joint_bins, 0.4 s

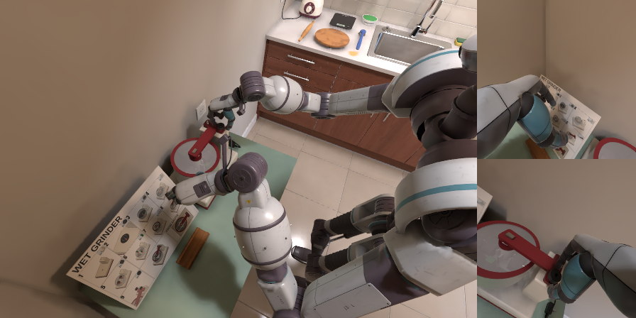R joints 43 31 -31 116 22 -95 41, 670 -165 267, 0 0 -100, 100 -6 0, 25, tips 21 27 153, 22 89 155, 9 55 92. L joints 33 25 -18 132 -1 -106 88, 636 213 364, 49 -30 -82, -55 -84 -2, 45, tips 21 -13 153, 21 -103 155, 9 -54 93. Torso joints 552. Base. Camera 384 512 1030, 16 -56 -81, -94 -34 4

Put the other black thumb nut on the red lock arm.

131 136 137 142 145 118 119 61 128 127 129 127 129 128 128 128 128 128 128 127 129 127 127 128 97 128 128 128 128 128 128 128 128 128 128 128 128 128
